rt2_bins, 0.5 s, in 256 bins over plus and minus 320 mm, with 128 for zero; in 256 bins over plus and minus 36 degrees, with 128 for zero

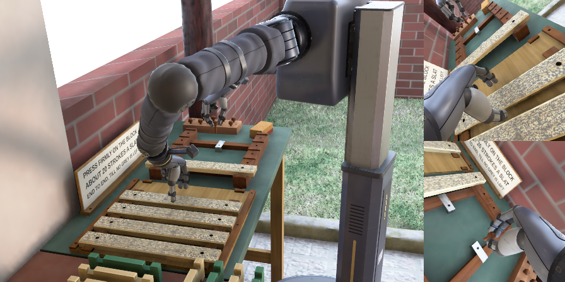R 437 -60 108, 0 0 -100, 74 67 0, 9, tips 15 35 124, 24 60 125, 6 58 125, -10 42 56, -22 42 51. L 325 312 46, 0 0 -100, -28 96 0, 61, tips 15 -9 124, 24 -84 125, 7 -85 125, -10 -41 66, -22 -39 60. Base. Camera -424 1211 691, 52 -76 -39, -83 -55 -5

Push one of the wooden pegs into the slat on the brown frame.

0 92 156 128 128 128 181 255 128 127 128 128 128 128 128 129 128 128 129 128 128 128 128 128 128 128 128 128 128 92 128 128 128 128 128 128 128 128 128 128 128 128 128 128 128 128 128 128
